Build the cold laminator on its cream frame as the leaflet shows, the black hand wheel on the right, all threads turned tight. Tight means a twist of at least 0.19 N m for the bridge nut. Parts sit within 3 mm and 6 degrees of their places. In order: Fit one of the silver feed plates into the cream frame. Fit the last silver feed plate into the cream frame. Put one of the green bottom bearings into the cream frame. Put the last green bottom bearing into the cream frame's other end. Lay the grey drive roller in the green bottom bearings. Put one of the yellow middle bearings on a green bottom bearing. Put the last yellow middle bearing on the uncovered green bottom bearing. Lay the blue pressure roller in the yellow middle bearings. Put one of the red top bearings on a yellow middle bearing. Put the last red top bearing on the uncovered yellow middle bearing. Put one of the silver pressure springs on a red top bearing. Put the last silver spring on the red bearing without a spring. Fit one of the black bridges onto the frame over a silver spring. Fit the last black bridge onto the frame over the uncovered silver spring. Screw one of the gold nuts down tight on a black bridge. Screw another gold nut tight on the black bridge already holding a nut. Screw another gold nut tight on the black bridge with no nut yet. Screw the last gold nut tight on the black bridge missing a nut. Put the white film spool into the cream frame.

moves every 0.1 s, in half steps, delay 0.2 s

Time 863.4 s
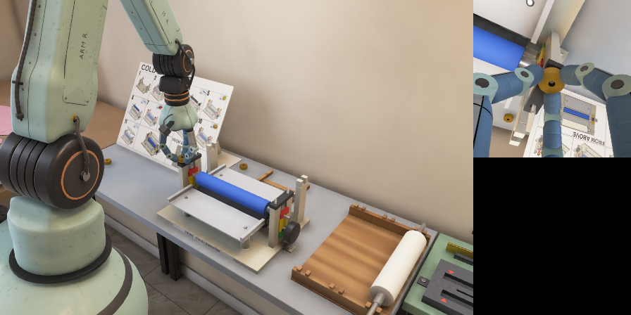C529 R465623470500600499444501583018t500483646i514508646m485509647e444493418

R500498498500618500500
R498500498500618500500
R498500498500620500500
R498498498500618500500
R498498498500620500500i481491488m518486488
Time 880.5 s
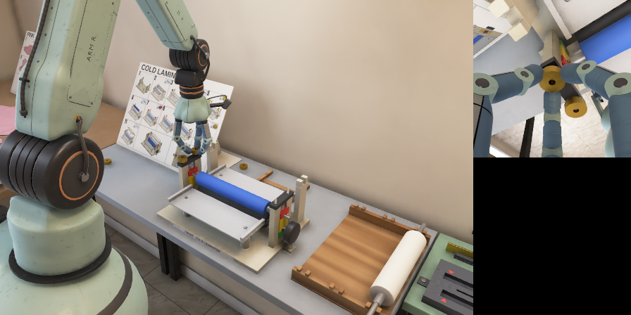C529 R472622479499600500479499402019t500482646i516508646m486508646e448496424

R500500498500492500500t500508497i492496497m508494497
R500502498498480500500t500503499i496498499m503497499
R500502498498442500500t500499500i501500500m499500500
R500502498500402500500t500497500i503501500m498502500
R500502500500386500500t500496500i505502500m496503500
R500500500500382500500m497503500
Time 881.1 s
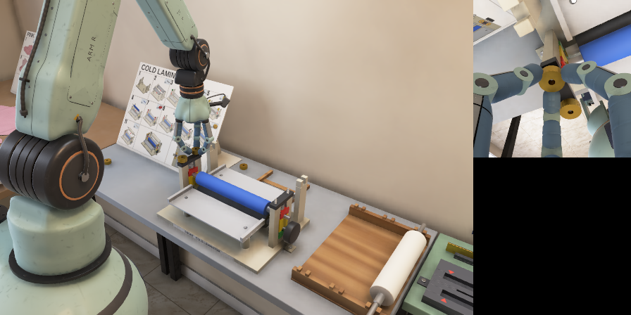C529 R472622479499600499511499401021t500480647i517509646m484508647e448496425

R500500500500380500500i501501500m497502500
R500500500500382502500t500499500m498501500
R500500500500384502500t500499500i500501500m498501500
R500500500500384500500t500499500
R500500500500380500500t500499500
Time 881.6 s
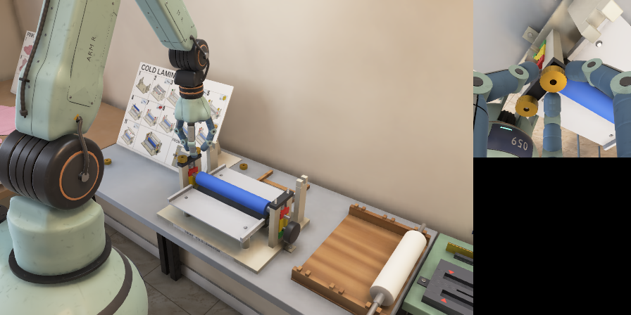C529 R472622479499600499594500465029t500477647i520511646m481511647e448496425

R500500500500382502500
R500500500500382502500
R500500500500382500500
R500500500500382500500
R500500500500384502500
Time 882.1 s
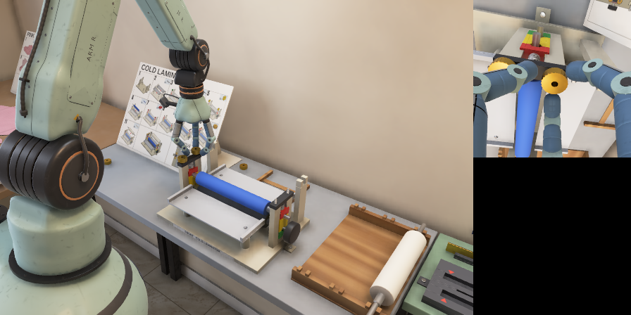C529 R472622479500600499572501570031t500476647i520512646m480512647e448496425

R500500500500382502500
R502500500500380500500
R500500500500382500500
R500500500500382500500
R500500500500380500500
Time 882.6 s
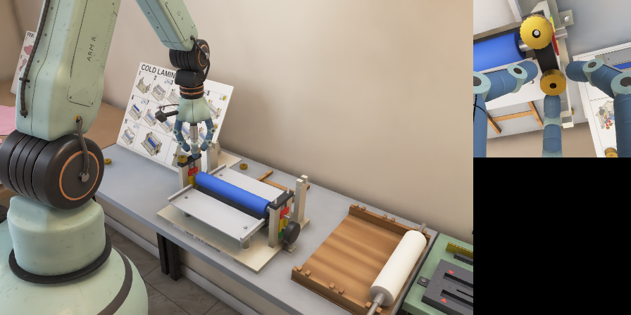C529 R472622479500600499469501595031t500476647i520512646m480512647e448496425

R500500500500382500500
R500500500500382500500
R500500500500384500500
R500500500500382502500
R500500500500382502500
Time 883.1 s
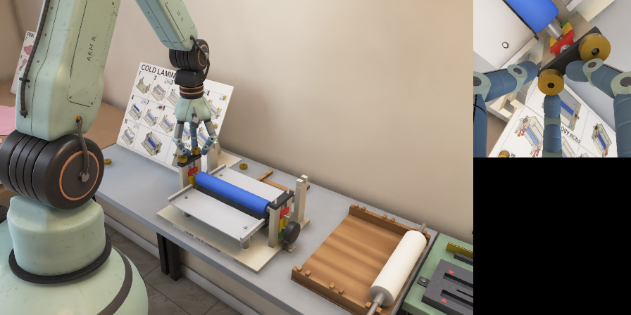C529 R472622479500600499401500513031t500476647i520512646m480512647e448496425

R500500500500380500500
R500500500500390500500
R500500500500434500500
R500500500500476500500
hold
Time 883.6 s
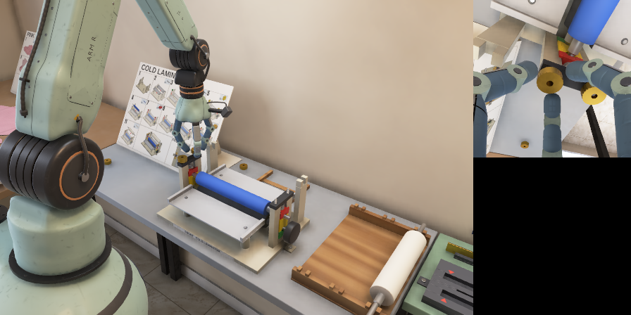C529 R472622479499600499438499421031t500476647i520512646m480512647e448496425

hold
R500500500500504500500t500505500i497498501m504497500
R500500500500506500500
R500500500500508500500t500505500i496498500m504497500
R500500500500508500500t500501500i495497500m505498500
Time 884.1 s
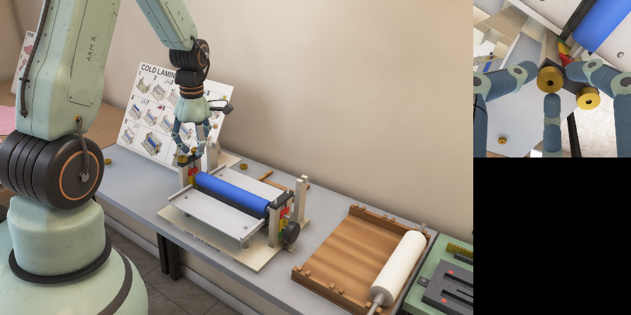C529 R472622479500600499441499419028t500478647i519511647m481511647e448496425

R500500500500506500500i495497500m505498500
R500500500500514500500i495497500m501500500
R500502500500554500500t500505498i496498498m504497498
R500502500500594500500t500511495i489494493m511493493
R500500500500612498500t500515493i483492489m517489489
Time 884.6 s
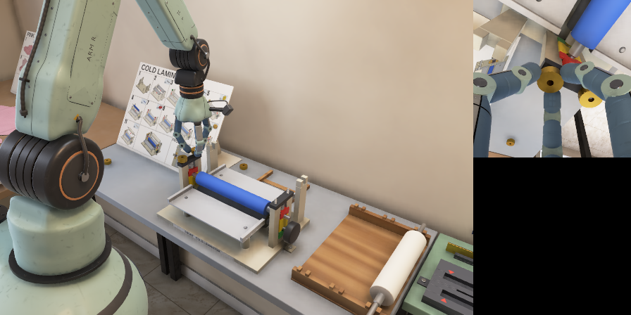C529 R472622479499600499430499428021t500479647i515508648m485509647e448496425

R500500500500618498500t500516492i482490488m519487488
R500500500500618500500i483490490
R502498500500618500500m518487489
R502498498500618500500t500515493
R500500498500616500500
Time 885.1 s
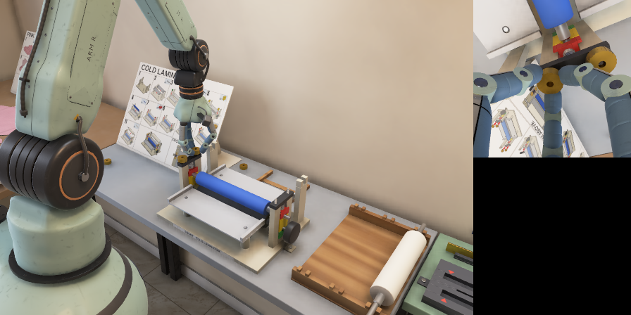C529 R472622479499600499404500526017t500482646i513508646m486509646e448496425

R502500498498618500500
R502498498498618500500
R500498496500620498500i483489489m517485488
R500500496500620498500
R500500496500616500500
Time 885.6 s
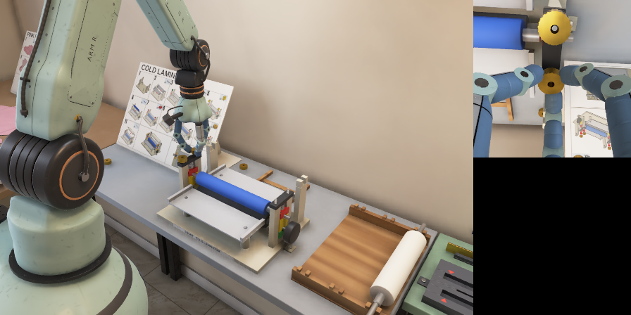C529 R472622479500600499481501598017t500482646i513509646m486510646e448496425

R500498496500618500500
R500498496500618500500
R498500496500616500500
R498500496500616500500
R498498496498616502500
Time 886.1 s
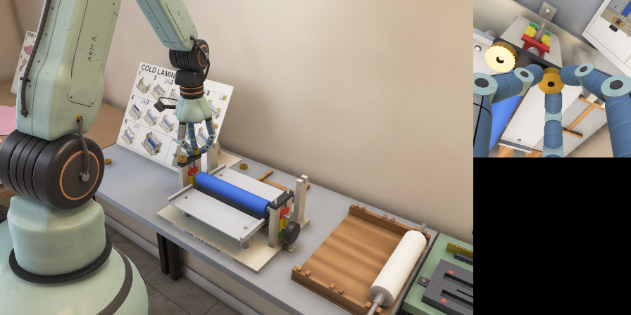C529 R473622480500600499580500560017t500482646i513509646m486510646e448496425

R498498496500618502500
R498500496500620500500
R496498498498616498500
R496498498498618500500
R496500498500618500500m516484489
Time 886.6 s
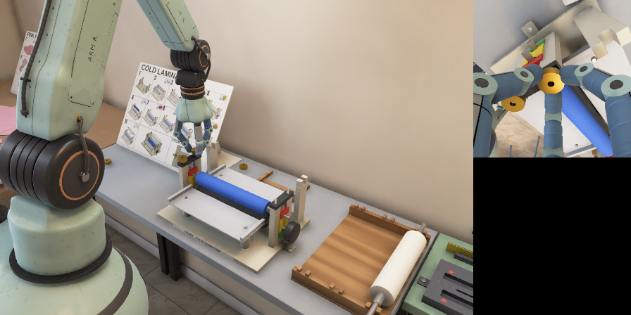C529 R473622479500600499589500455017t500482646i514508646m487509646e448496425

R496498498500618500500
R496498500500618498500
R498500500500610498500
R498498500500566500500
R498498502500524500500
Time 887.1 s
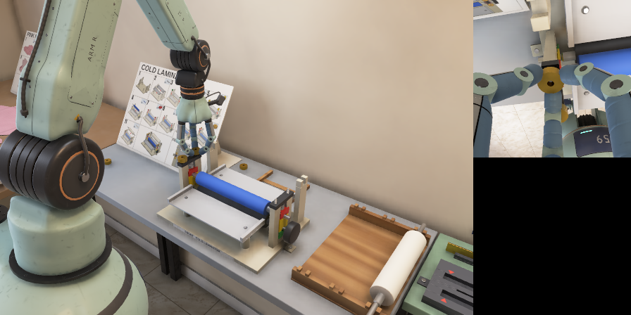C529 R473622479500600499500499400017t500482646i514508646m486509646e448496425

hold
hold
R498500502500492500500t500511495i487492492m513489492
R498500502500480500500t500504499i495497498m504496498
R498498502500442502500t500499500i501500500m499501500
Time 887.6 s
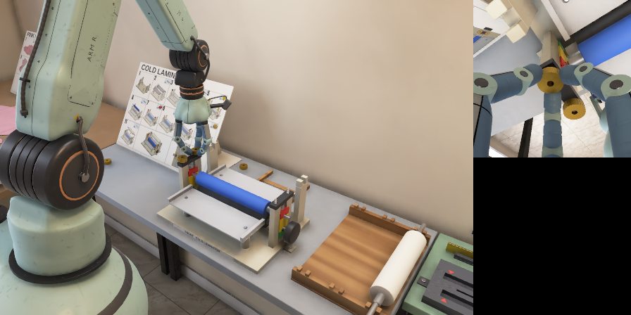C529 R473622479500600499480499402017t500482646i514508646m486508646e448496425

R498498500500402502500t500497500i503501500m497502500
R498500500500382500500t500495500i504502500m496502500
R500500500500380500500t500494500i506502500m494503500
R500500502500380502500t500497500i506501499
R500500500500382502500i503501500
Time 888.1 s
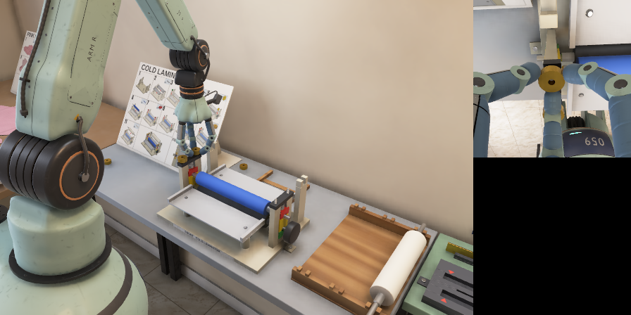C529 R472622479500600499562499421028t500476647i518511647m482511647e448496425

R500500500500380500500t500501500
R500500500500382500500
R500500500500382502500i499500500
R500500500500382502500
R500500500500384502500
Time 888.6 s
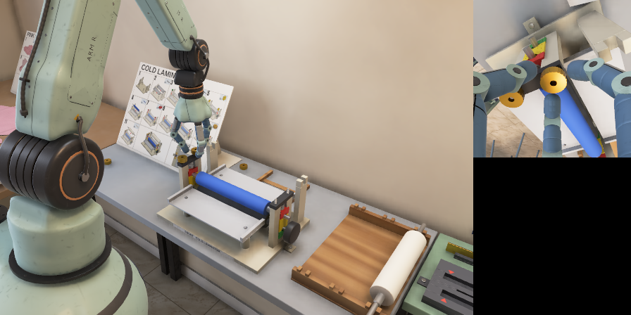C529 R472622479500600499599500511033t500476647i522512647m479512647e448496425

R500500500500382500500
R500500500500382500500
R500500500500380502500
R500500500500380502500
R500500500500382500500
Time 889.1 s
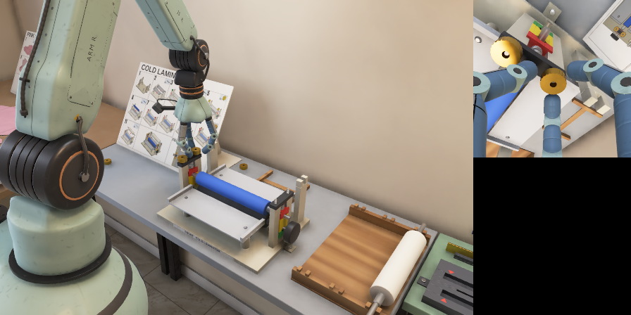C529 R472622479499600499523501597033t500476647i521512647m479512647e448496425

R500500500500380500500
R500500500500380500500
R500500500500382500500
R500500500500382500500
R500500500500382500500
